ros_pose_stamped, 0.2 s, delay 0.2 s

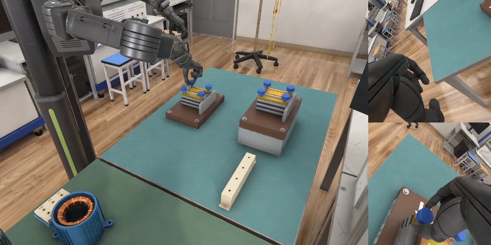R 474 -82 110, 0 0 -100, 77 64 0, 16, tips 13 19 105, 14 59 106, 6 37 59, -8 34 54, -18 34 49. L 453 289 181, 0 0 -100, -93 38 0, 16, tips 14 -20 90, 14 -59 92, 5 -36 62, -8 -34 55, -18 -33 50. Base. Camera 354 -1074 617, 7 81 -58, 99 -11 -3
right_pose: {position: {x: 0.4744, y: -0.0818, z: 0.1100}, orientation: {x: 0.424, y: 0.906, z: 0.002, w: 0.001}}
right_gripper: {position: 0.0161}
right_thumb: {thumb_x: 0.0130, thumb_y: 0.0193, thumb_z: 0.1046}
right_index: {index_x: 0.0138, index_y: 0.0593, index_z: 0.1059}
right_middle: {middle_x: 0.0056, middle_y: 0.0367, middle_z: 0.0591}
right_ring: {ring_x: -0.0081, ring_y: 0.0337, ring_z: 0.0542}
right_little: {little_x: -0.0182, little_y: 0.0336, little_z: 0.0487}
left_pose: {position: {x: 0.4530, y: 0.2894, z: 0.1814}, orientation: {x: -0.558, y: 0.830, z: -0.002, w: 0.001}}
left_gripper: {position: 0.0157}
left_thumb: {thumb_x: 0.0137, thumb_y: -0.0195, thumb_z: 0.0901}
left_index: {index_x: 0.0140, index_y: -0.0595, index_z: 0.0917}
left_middle: {middle_x: 0.0055, middle_y: -0.0362, middle_z: 0.0620}
left_ring: {ring_x: -0.0080, ring_y: -0.0339, ring_z: 0.0553}
left_little: {little_x: -0.0182, little_y: -0.0332, little_z: 0.0498}
base: {forward: 0.0000, left: 0.0000, turn_left: 0.000}

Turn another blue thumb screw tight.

right_pose: {position: {x: 0.4747, y: -0.0819, z: 0.1095}, orientation: {x: 0.424, y: 0.905, z: 0.002, w: 0.000}}
right_gripper: {position: 0.0000}
right_thumb: {thumb_x: 0.0026, thumb_y: 0.0323, thumb_z: 0.1044}
right_index: {index_x: 0.0249, index_y: 0.0461, index_z: 0.1046}
right_middle: {middle_x: 0.0055, middle_y: 0.0366, middle_z: 0.0587}
right_ring: {ring_x: -0.0081, ring_y: 0.0337, ring_z: 0.0534}
right_little: {little_x: -0.0180, little_y: 0.0336, little_z: 0.0488}
left_pose: {position: {x: 0.4533, y: 0.2891, z: 0.1813}, orientation: {x: -0.558, y: 0.830, z: -0.002, w: 0.001}}
left_gripper: {position: 0.0154}
left_thumb: {thumb_x: 0.0138, thumb_y: -0.0194, thumb_z: 0.0901}
left_index: {index_x: 0.0135, index_y: -0.0588, index_z: 0.0917}
left_middle: {middle_x: 0.0055, middle_y: -0.0362, middle_z: 0.0621}
left_ring: {ring_x: -0.0080, ring_y: -0.0339, ring_z: 0.0554}
left_little: {little_x: -0.0179, little_y: -0.0331, little_z: 0.0492}
